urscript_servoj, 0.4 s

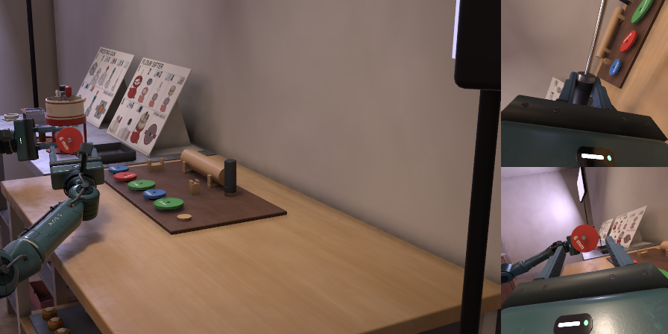R joints -11 28 -5 118 -47 37 -97, 416 -131 146, 53 78 32, 82 -57 4, 75. L joints 19 21 -13 93 -84 34 -147, 594 125 115, 70 -71 7, -7 -16 -98, 30. Torso joints 390. Base. Camera -595 -1375 508, 78 57 -25, 59 -81 0
servoj([-0.1869, 0.4970, -0.0922, 2.0661, -0.8251, 0.6469, -1.6961]) # right
rq_move(82) # right
servoj([0.3267, 0.3593, -0.2258, 1.6171, -1.4579, 0.5904, -2.5675]) # left
rq_move(186) # left
set_torso([0.390])
set_base([0.000, 0.000, 0.0000])

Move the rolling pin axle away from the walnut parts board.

servoj([-0.1899, 0.4979, -0.0895, 2.0677, -0.8240, 0.6478, -1.6962]) # right
servoj([0.3263, 0.3586, -0.2271, 1.6200, -1.4599, 0.5875, -2.5639]) # left
rq_move(214) # left
set_base([0.006, 0.008, 0.1433])
